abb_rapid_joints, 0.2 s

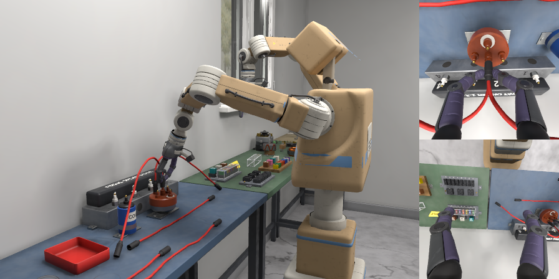R joints 152 7 -126 86 -73 61 68, 375 -165 341, 0 0 -100, 0 100 0, 126, tips 0 -74 146, 0 74 147. L joints 114 25 -120 88 -60 1 63, 542 241 130, 40 0 -92, 1 100 0, 10, tips 0 13 145, 0 -14 146. Torso joints 504. Base. Camera -181 1325 465, 44 -89 -15, -90 -44 0
T_ROB_R: MoveAbsJ [152.1,7.0,-126.2,85.8,-73.2,61.5,67.7], vmax, fine, tool0;
T_ROB_R: g_MoveTo 126.1;
T_ROB_R: Set_thumb [0.0,-74.4,146.1];
T_ROB_R: Set_index [0.0,73.6,146.7];
T_ROB_L: MoveAbsJ [114.3,25.1,-119.6,88.1,-60.0,0.7,62.5], vmax, fine, tool0;
T_ROB_L: g_MoveTo 10.1;
T_ROB_L: Set_thumb [0.0,12.6,145.1];
T_ROB_L: Set_index [0.0,-14.1,145.9];
Set_torso [503.6];
Set_base [0.0,0.0,0.0];

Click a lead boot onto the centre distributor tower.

T_ROB_R: MoveAbsJ [152.0,6.9,-126.4,85.5,-73.2,61.6,67.5], vmax, fine, tool0;
T_ROB_L: MoveAbsJ [113.9,24.5,-121.5,88.0,-58.0,0.4,63.0], vmax, fine, tool0;
T_ROB_L: g_MoveTo 0.0;
T_ROB_L: Set_thumb [0.0,-8.4,134.1];
T_ROB_L: Set_index [0.0,17.9,128.9];
Set_base [0.1,-0.1,0.0];
